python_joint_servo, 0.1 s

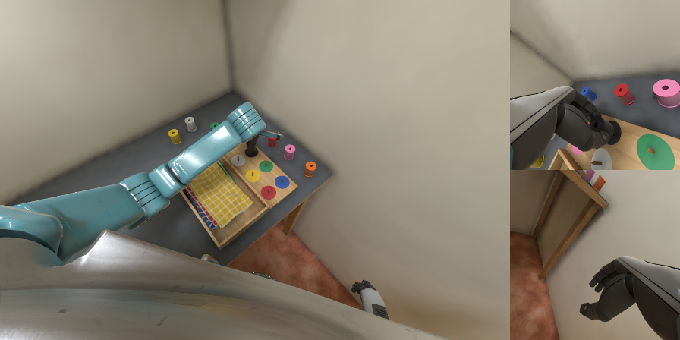R joints 33 55 -121 110 -42 -72 128, 201 -268 663, 10 0 -100, 100 0 10, 34, tips 15 22 125, 21 71 125, 4 71 126. L joints 36 14 -39 94 -2 -88 57, 542 148 843, 0 0 -100, -94 -34 0, 27, tips 15 -24 124, 21 -66 125, 4 -66 125. Torso joints 325. Base. Camera 128 19 1366, 51 15 -85, 27 -96 0
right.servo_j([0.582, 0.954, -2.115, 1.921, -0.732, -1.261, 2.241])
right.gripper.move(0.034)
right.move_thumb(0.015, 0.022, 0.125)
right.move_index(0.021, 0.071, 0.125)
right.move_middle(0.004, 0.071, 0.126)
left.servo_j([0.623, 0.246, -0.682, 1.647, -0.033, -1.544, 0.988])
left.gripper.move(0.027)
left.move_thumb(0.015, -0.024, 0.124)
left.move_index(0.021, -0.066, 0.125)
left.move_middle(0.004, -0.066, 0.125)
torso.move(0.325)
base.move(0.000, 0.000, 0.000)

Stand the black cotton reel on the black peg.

right.move_thumb(0.016, 0.022, 0.125)
right.move_middle(0.004, 0.071, 0.125)
left.servo_j([0.617, 0.246, -0.684, 1.638, -0.038, -1.530, 0.992])
left.gripper.move(0.012)
left.move_thumb(0.016, -0.034, 0.122)
left.move_index(0.021, -0.060, 0.124)
left.move_middle(0.004, -0.062, 0.124)
